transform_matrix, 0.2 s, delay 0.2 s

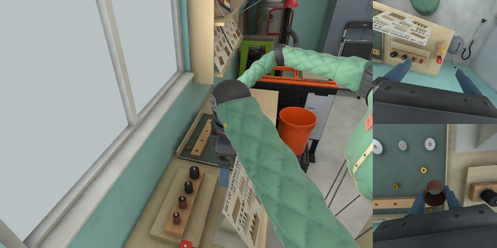R 723 -271 184, 0 0 -100, -9 100 0, 45. L 619 317 584, 0 0 -100, 0 100 0, 110. Base. Camera 581 770 1058, 25 -77 -59, -96 -26 -6
right matrix: -0.996 -0.087 0.000 0.723 -0.087 0.996 0.002 -0.271 0.000 0.002 -1.000 0.184; gripper: 0.045
left matrix: -1.000 -0.001 -0.003 0.619 -0.001 1.000 0.002 0.317 0.003 0.002 -1.000 0.584; gripper: 0.110
base: 0.000 0.000 0.000

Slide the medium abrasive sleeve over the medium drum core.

right matrix: -0.982 -0.187 0.006 0.748 -0.187 0.982 0.000 -0.176 -0.006 -0.001 -1.000 0.201; gripper: 0.039
left matrix: -1.000 -0.001 -0.002 0.619 -0.001 1.000 0.002 0.317 0.002 0.002 -1.000 0.584
